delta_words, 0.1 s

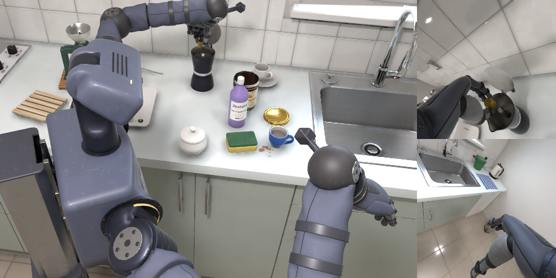R 291 639 470, 0 100 0, 93 0 37, 96, tips 15 -12 123, 21 106 124, 4 106 125, -13 107 122, -28 104 102. L 0 759 1322, -5 99 10, 45 11 -88, 17, tips 15 -30 124, 24 -63 126, 7 -62 126, -10 -43 56, -22 -42 51. Base. Camera 948, 2 68 73, 100 -3 0

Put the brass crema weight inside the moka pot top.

R left 1 L right 7 down 8 near 4 tipnear 1 close 15t502487496i499506498m500505498r500500500l500500500 B500500500
